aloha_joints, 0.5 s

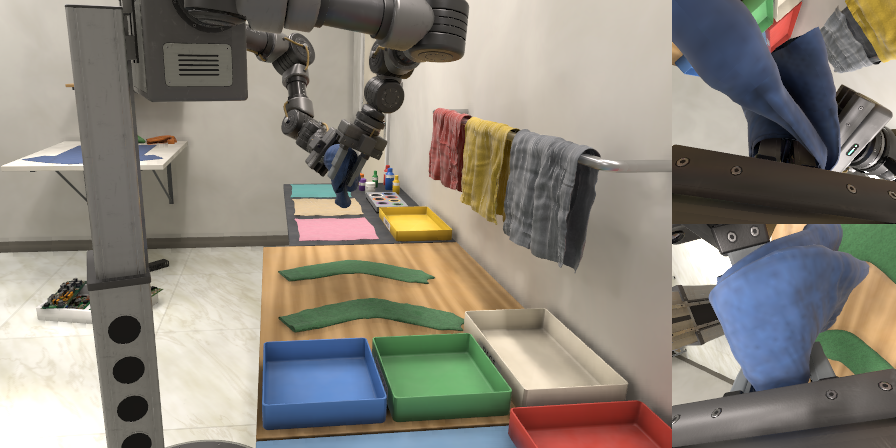R joints 82 13 -101 101 -70 15 88, 379 -44 282, -41 17 -90, 91 3 -41, 38. L joints 78 23 -146 108 41 10 -172, 387 -24 306, -4 -98 -18, 59 -17 79, 8. Torso joints 944. Base. Camera -136 -1211 537, 38 88 -28, 92 -39 1
[1.368, 0.399, -2.541, 1.880, 0.708, 0.167, -3.008, 0.07, 1.438, 0.231, -1.760, 1.755, -1.225, 0.266, 1.536, 0.35, 0.944, 0.000, 0.000, 0.000]

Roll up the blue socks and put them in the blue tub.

[1.369, 0.401, -2.542, 1.881, 0.709, 0.170, -3.009, 0.08, 1.436, 0.254, -1.763, 1.769, -1.226, 0.263, 1.527, 0.28, 0.944, 0.000, 0.000, 0.000]
